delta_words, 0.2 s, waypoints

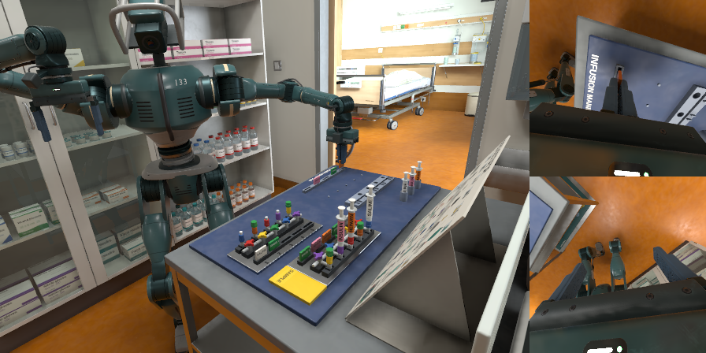R -483 153 754, 0 100 0, -97 0 -23, 110. L 267 406 1136, 0 100 0, 74 0 -67, 4. Base. Camera 465, -3 37 93, 100 7 0

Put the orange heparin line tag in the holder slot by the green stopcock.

R right 0 L left 32 up 51 near 60 ccw 20 close 4 B500500500
